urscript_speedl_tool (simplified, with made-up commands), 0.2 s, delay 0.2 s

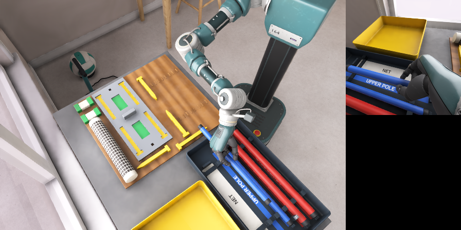R 181 902 329, 43 79 -44, -80 12 -59, 5, tips 15 33 124, 15 62 125, 7 45 63, -10 42 56, -22 41 51. Base. Camera 1005, -2 87 50, 100 3 0

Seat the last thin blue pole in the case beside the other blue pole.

speedl(in_tool([0.074, 0.011, 0.155, 0.02, -0.02, 0.01]), a=5)
rq_move(255)
set_thumb([0.000, 0.000, 0.000])
set_index([0.000, 0.000, 0.000])
set_middle([0.000, 0.000, 0.000])
set_ring([0.000, 0.000, 0.000])
set_little([0.000, 0.000, 0.000])
set_base([0.000, 0.000, 0.00])
